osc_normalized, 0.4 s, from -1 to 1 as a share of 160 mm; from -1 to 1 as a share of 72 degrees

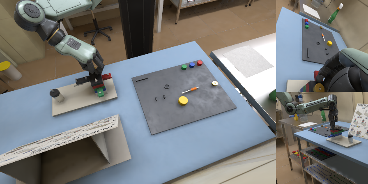R 571 -50 134, 0 1 -100, 5 100 1, 29, tips 19 32 149, 31 80 150, 8 80 150, -14 48 79. Base. Camera 936 246 600, -51 -14 -85, -20 98 -4

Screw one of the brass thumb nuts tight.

[0.000, 0.000, 0.000, 0.000, 0.000, 0.000, 0.70, -0.001, 0.039, 0.000, 0.000, -0.042, 0.000, 0.003, -0.040, 0.000, 0.000, 0.000, 0.000, 0.000, 0.000, 0.000]
